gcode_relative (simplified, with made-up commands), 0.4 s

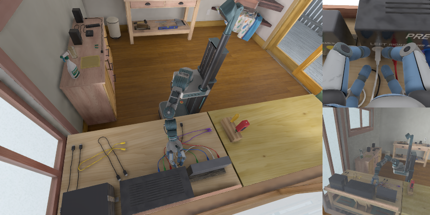R 375 761 92, -3 75 -66, 72 -44 -53, 39, tips 0 -30 158, 28 0 158, 0 28 158, -28 0 158. Base. Camera 594 970 1083, -18 -54 -82, -97 22 7

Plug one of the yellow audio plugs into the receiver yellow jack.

G91 G1 X0.9 Y-36.2 Z27.9 A1.7 B0.0 C-1.4 S34.5
M100 (thumb) 0.0 3.5 -0.7
M100 (index) -3.6 0.0 -0.9
M100 (middle) 0.0 -1.4 -0.3
M100 (ring) 1.5 0.0 -0.2
M100 (base) 0.1 0.0 0.0
